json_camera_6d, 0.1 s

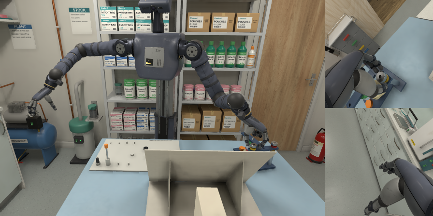R -680 19 1108, -1 93 36, -70 25 -67, 96, tips 15 -12 123, 21 106 124, 4 106 125, -13 107 122, -28 104 102. L 418 166 880, 0 93 36, -96 -10 25, 34, tips 15 -22 125, 24 -71 126, 7 -71 126, -10 -40 66, -22 -39 60. Base. Camera 615, 1 -93 -37
{"right": {"position": [-0.680, 0.019, 1.108], "rotation": [0.714, 0.263, -0.648, -0.700, 0.253, -0.668], "gripper": 0.096, "thumb": [0.015, -0.012, 0.123], "index": [0.021, 0.106, 0.124], "middle": [0.004, 0.106, 0.125], "ring": [-0.013, 0.107, 0.122], "little": [-0.028, 0.104, 0.102]}, "left": {"position": [0.418, 0.166, 0.880], "rotation": [-0.272, 0.350, -0.896, -0.962, -0.102, 0.252], "gripper": 0.034, "thumb": [0.015, -0.022, 0.125], "index": [0.024, -0.071, 0.126], "middle": [0.007, -0.071, 0.126], "ring": [-0.010, -0.040, 0.066], "little": [-0.022, -0.039, 0.060]}, "base": [0.000, 0.000, 0.000]}

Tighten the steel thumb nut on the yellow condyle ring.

{"right": {"position": [-0.680, 0.019, 1.108], "rotation": [0.714, 0.263, -0.648, -0.700, 0.253, -0.668], "gripper": 0.096, "thumb": [0.015, -0.012, 0.123], "index": [0.021, 0.106, 0.124], "middle": [0.004, 0.106, 0.125], "ring": [-0.013, 0.107, 0.122], "little": [-0.028, 0.104, 0.102]}, "left": {"position": [0.416, 0.166, 0.880], "rotation": [-0.281, 0.351, -0.893, -0.960, -0.113, 0.257], "gripper": 0.021, "thumb": [0.015, -0.031, 0.125], "index": [0.024, -0.060, 0.126], "middle": [0.007, -0.062, 0.126], "ring": [-0.010, -0.040, 0.066], "little": [-0.022, -0.039, 0.060]}, "base": [0.000, 0.000, 0.000]}
